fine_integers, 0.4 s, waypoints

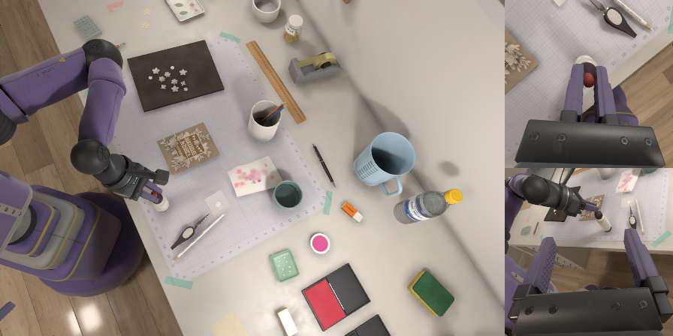R 328 -116 1075, 32 91 -26, 84 -40 -37, 68. L 375 152 891, 51 -2 -86, -3 -100 0, 11. Camera 560 30 1627, 0 32 -95, 95 29 10
32838,-11606,107525,-18009,-7979,-10365,6800,37485,15232,89066,30194,-414,8342,1056

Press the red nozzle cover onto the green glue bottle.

32865,-11605,107511,-18003,-7985,-10375,6800,37504,15305,88578,30196,-414,8331,2956
